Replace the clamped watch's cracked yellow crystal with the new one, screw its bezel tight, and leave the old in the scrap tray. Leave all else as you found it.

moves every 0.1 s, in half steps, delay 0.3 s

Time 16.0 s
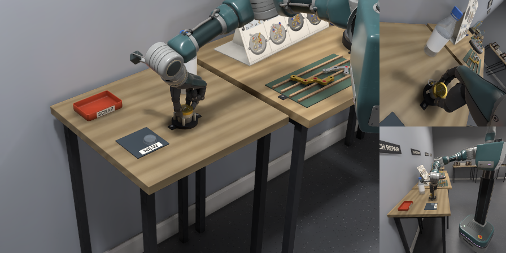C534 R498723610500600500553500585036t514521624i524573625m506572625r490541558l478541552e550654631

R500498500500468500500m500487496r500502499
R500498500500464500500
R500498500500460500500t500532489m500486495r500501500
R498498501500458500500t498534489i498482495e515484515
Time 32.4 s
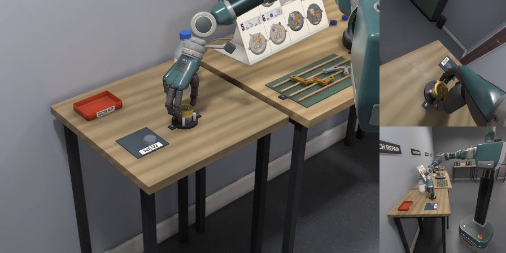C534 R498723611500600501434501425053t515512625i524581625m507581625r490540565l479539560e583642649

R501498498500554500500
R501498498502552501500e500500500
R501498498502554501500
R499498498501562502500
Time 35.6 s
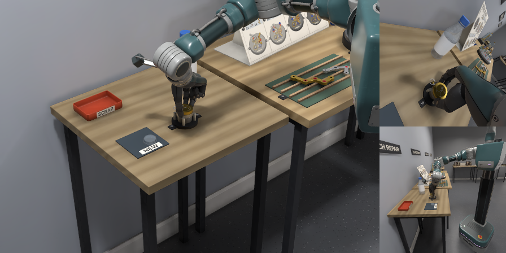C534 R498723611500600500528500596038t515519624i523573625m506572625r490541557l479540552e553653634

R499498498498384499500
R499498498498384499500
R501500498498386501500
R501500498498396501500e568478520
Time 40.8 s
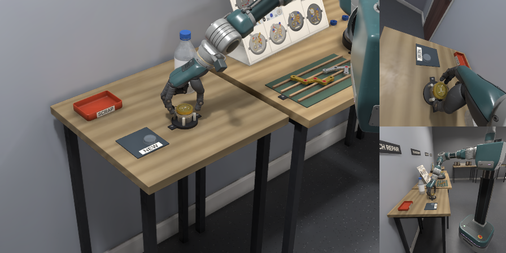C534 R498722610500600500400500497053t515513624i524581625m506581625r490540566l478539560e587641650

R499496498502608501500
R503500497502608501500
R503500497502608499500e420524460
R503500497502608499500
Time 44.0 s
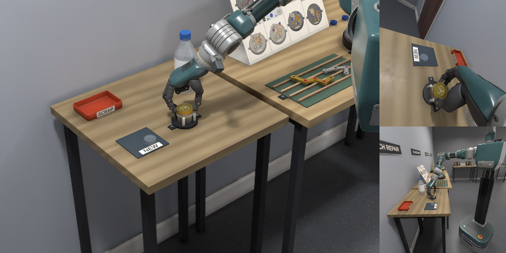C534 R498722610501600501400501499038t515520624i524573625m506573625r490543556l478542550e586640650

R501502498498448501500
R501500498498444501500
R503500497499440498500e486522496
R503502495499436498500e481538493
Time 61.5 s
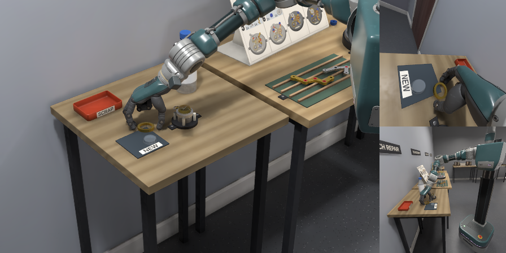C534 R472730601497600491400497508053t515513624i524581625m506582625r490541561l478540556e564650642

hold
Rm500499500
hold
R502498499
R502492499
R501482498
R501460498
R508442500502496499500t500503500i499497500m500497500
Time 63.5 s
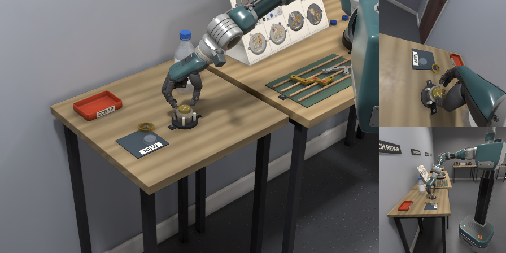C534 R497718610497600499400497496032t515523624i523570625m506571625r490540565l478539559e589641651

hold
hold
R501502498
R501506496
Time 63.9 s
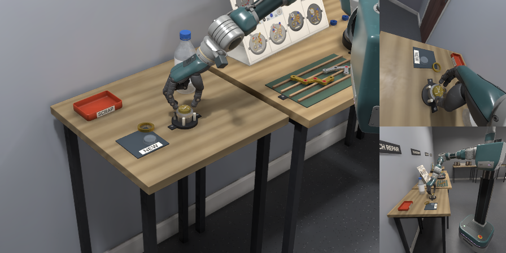C534 R498719610498600499400497495033t515523624i524572625m506571625r490540566l479539560e590642651

R501510496
R501510498
R501510498
R501510498
R501510498
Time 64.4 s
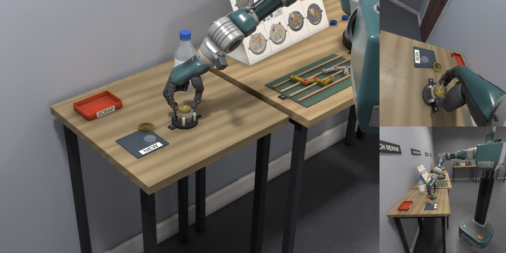C534 R498720610498600499400498495034t515522624i524572626m506572625r490540566l479539560e589642651

R502510499
R501498498
Rt500500501
hold
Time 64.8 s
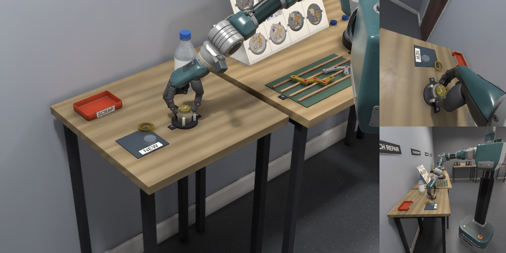C534 R498722610498600499400498495034t515522624i524572626m506572625r490540566l479539560e588643651

hold
Rt500501500
hold
R502500499t500502500i500496500m500497500
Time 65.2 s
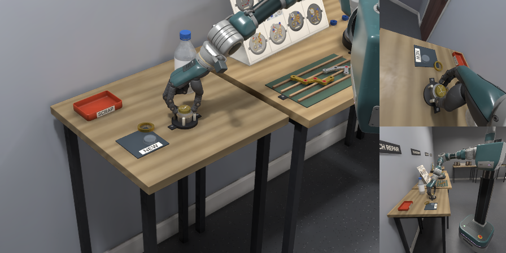C534 R498722610498600499400498495035t515521624i524572626m506572625r490540566l479539560e588643650

R502498499t500501500i500494500m500495500
Ri500494500m500495500
R503498497t500502499i500498499m500499499
Rt500507499i500497499m500498499r500500499l500500499
Rt500510498i499496499m500496498r500500497l500500498
Rt500508499l500500497
Ri499496499m500494498r500500497
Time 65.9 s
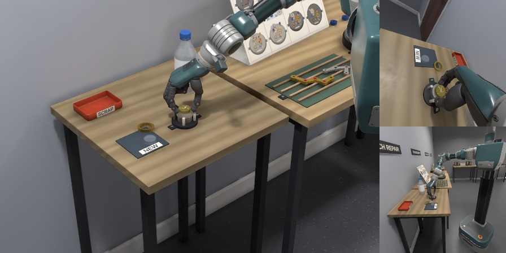C534 R498722610498600499400498495032t515522624i524569626m506571626r490540566l479539560e589643651

Rt501507499i500495499r500500497l501500497
Rt501508498r500500497
Rt501510498i499494499r500500497l501501498
Rt501511498i499493499m500492498r500500497l500501498
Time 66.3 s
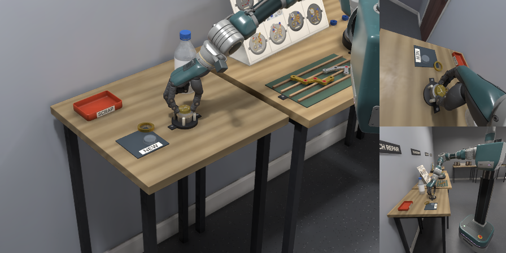C534 R498722610498600499400498495029t515525624i523568626m506571626r490540563l479539557e589643651

R502498499
R502496499i499493498r500501498l500501498
R502494499
R501492498
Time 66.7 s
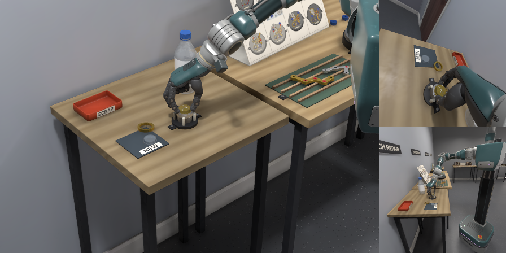C534 R498722610498600499400498495028t515526624i524567626m506571626r490540559l479540554e589643651

R501488498m500495498r499501498l500501499
R501486498
R501490498
hold
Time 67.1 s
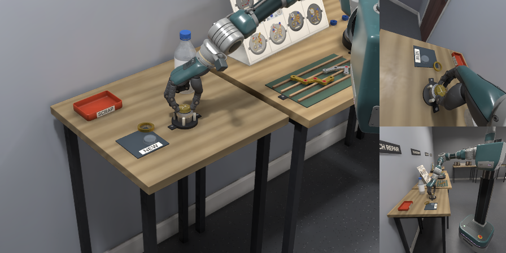C534 R498721610498600499400498495026t515526624i524567625m506568625r490541558l479541552e589642651

hold
R476486505
R449474512500498500500
R420478519500496500500
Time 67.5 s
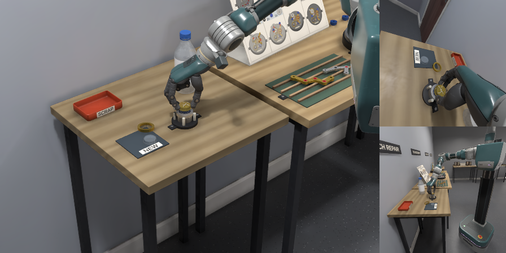C534 R498719610498600499400498495026t515526624i524566625m506568625r490542556l478542551e590642651

R405492523
R397498525500496500500
R397498527501496502500e421502472
R397496527502496501500e420502467
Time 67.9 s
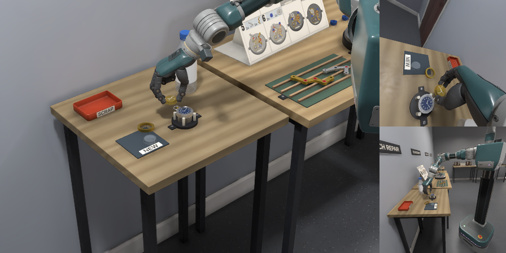C534 R486716613498600499400498493026t515526624i524566625m506568625r490542556l478542551e584642650

R397496527502496501500e416508459
R397500525e413518450
R399502526501496502500e417524442
R413514523
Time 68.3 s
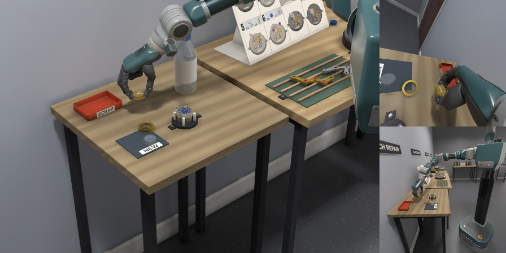C534 R464716619498600499400498490026t515526624i524566625m506568625r490542556l478542551e567643644

R430526518501496502500t501511497m500497499r500501499
R461536509
R488540503502498499500
R504526499
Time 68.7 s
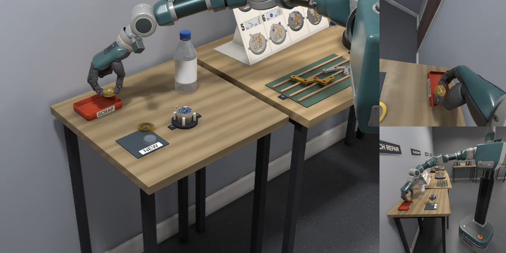C534 R443718625498600499401498488026t515526624i524566625m506568625r490542556l478542551e549647632

hold
R503498497501500502500
hold
hold
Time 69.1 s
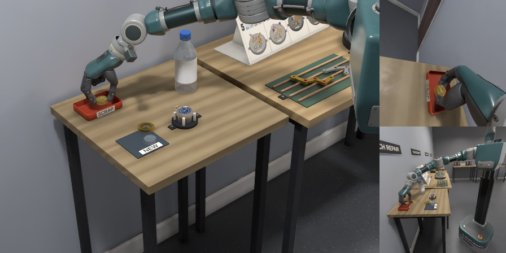C534 R439724626498600499401498486026t515526624i524567625m506568625r490543556l478542551e543654625

R491500498
R481502499
R484502496
R495500497
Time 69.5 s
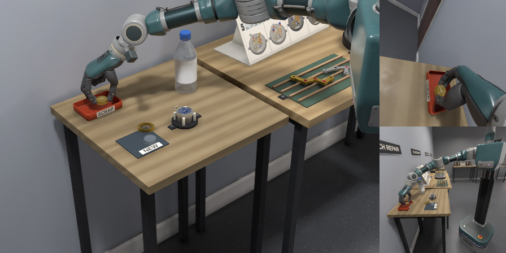C534 R439724626497600500401497486026t515526624i524567625m506568625r490543556l478542551e543654625

hold
hold
hold
hold
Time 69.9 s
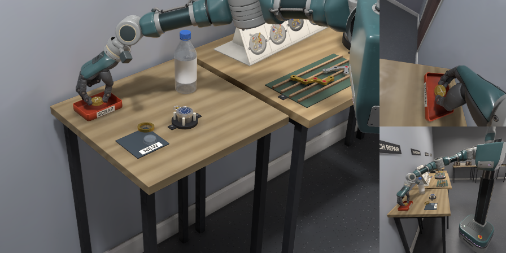C534 R436725626498600500401498486026t515526624i524567625m506568625r490543556l478542551e540655621

R505496495
hold
hold
hold
hold
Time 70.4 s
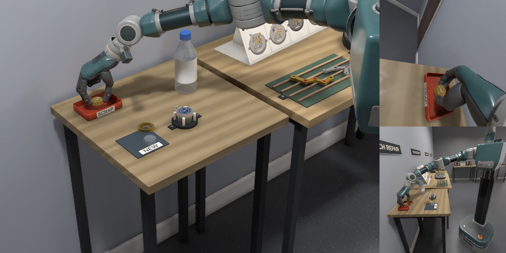C534 R436725626498600499401497486026t515526624i524567625m506568625r490543556l478542551e540655621

R503500497
R503506497
R503508497
R503508497
R503508497
R503508497
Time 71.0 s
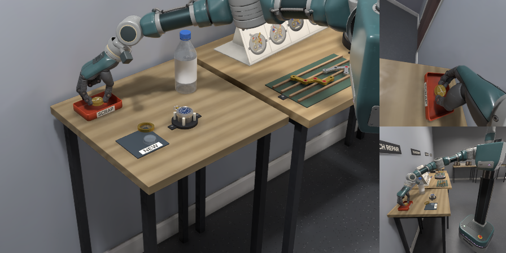C534 R436725626498600500401497486026t515526624i524567625m506568625r490543556l478542551e540656621

R503508497
R505508496
R505508496
R503508497
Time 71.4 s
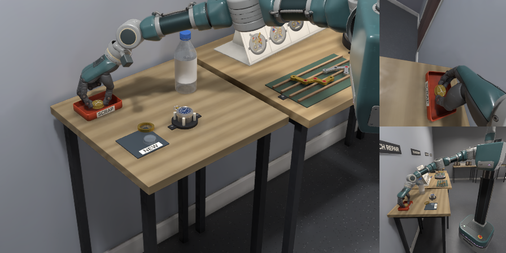C534 R436728626497600499401497486026t515526624i524567625m506568625r490543556l478542551e539657620

R503498497
hold
hold
hold
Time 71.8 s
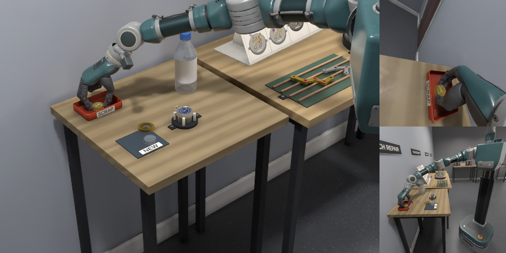C534 R436729626497600499401497487026t515526624i524567625m506568625r490543556l478542551e539658619

hold
hold
Rt500509498i500495499m500498500
Rt500503500i500498500m500499500
R503496497t500499500i500501500m500501500
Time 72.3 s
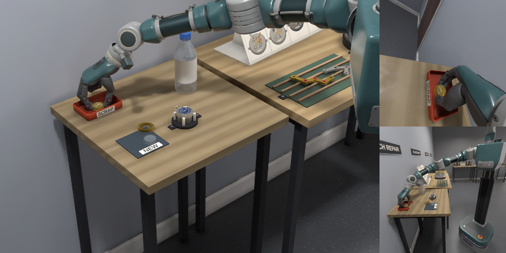C534 R436729626498600500401498486026t515526624i524567625m506568625r490543556l478542551e539658619

Rt500499500
Rt500498500i500502500m500502500
Rt500498500i500502500m500502500
Rt500497500i500503500m500503500
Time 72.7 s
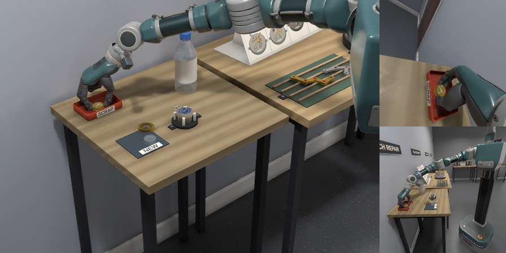C534 R436729626498600500401498486028t515525624i524568626m506569625r490543556l478542551e539658619

Ri500504500m500502500r500499501l500499501
Rr500497503l500499504
Rr500498506l500499503
Rr500499504l501499506
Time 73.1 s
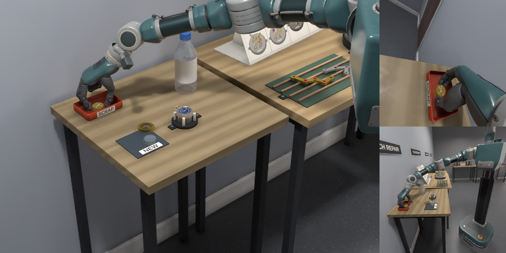C534 R436729626498600500401497486034t515522624i524571626m506572625r490543556l478542551e539658619

Rr500500503l501499504
Rr500501504l501499504
Rl500500502
Rr500500502l500500501
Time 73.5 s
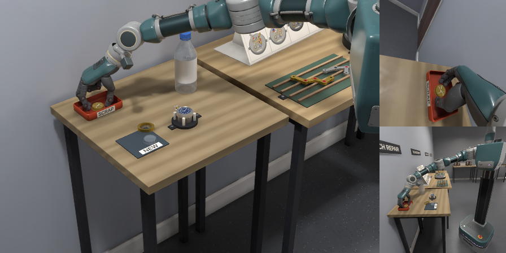C534 R436729626497600500401497486036t515521624i524573626m506573625r490540561l478540557e539658619

R503496497r500500502
R503488497
R503474497r500500501
R509450493
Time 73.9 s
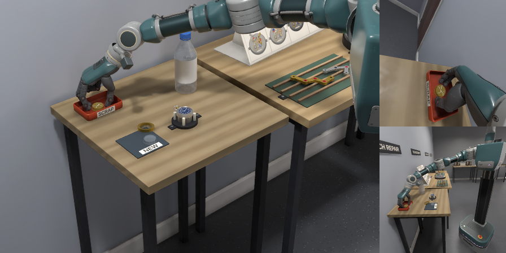C534 R436729626497600500401497486036t515521624i524573626m506573625r490540565l478539559e539658619

R515432485t500498500i499501500m500502500
R535440463500502500500t500495500i499504500m500504500
R560464439500504500500
R576484424500504500500i500502500e552460552
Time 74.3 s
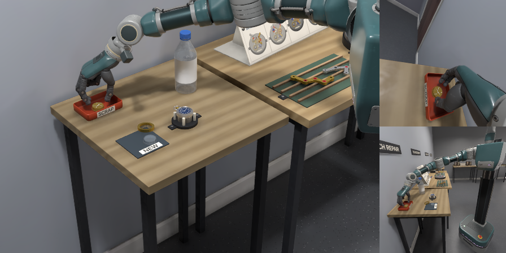C534 R437722625497600500401497486036t515521624i524573626m506573625r490540566l478539559e541655622

R580492417500504500500
R579498413500504500500
R580500415499504498500
R580500417499504498500
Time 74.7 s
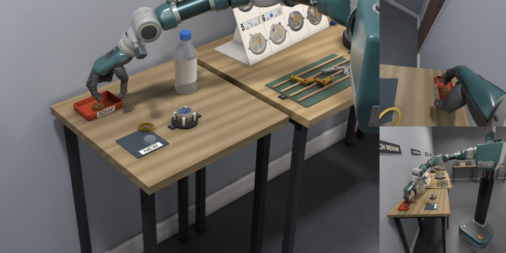C534 R449716613497600500401497489044t514517624i523577626m506576625r490540566l478539559e550646634

R578502417498504501500
R567518429498504501500
R554536443499504498500
R532546466
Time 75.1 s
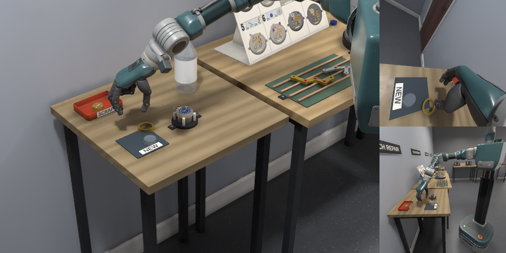C534 R464716598498600500400498491044t514517624i523577626m506576625r490540566l478539559e558644639

R514546484500502500500e491518492
R505532496
hold
R501500498
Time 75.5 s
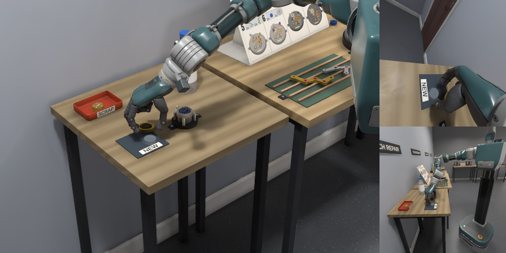C534 R475723587498600500400498494044t515517624i523577626m506576625r490540566l478539559e560648640

hold
hold
hold
hold
hold
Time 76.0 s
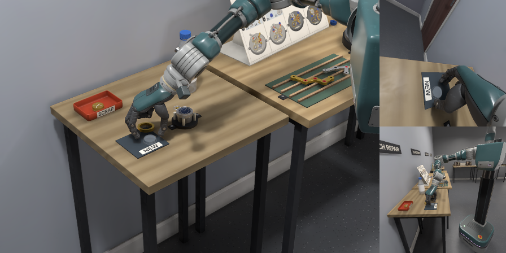C534 R475726586497600500400497494044t515517624i523577626m506576625r490540566l478539559e559649639

R500500500
hold
R500500500
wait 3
R503502497
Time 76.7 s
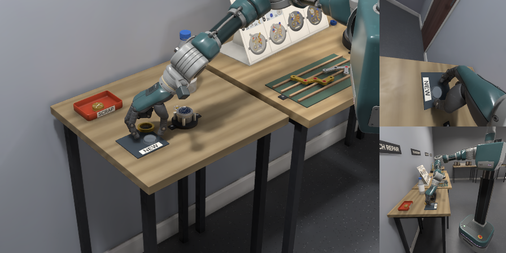C534 R475726587497600500400497494044t515517624i523577626m506576625r490540566l478539559e559649639

R505506496
R507508494
R505510495
R503510497
R502510499
R501510498
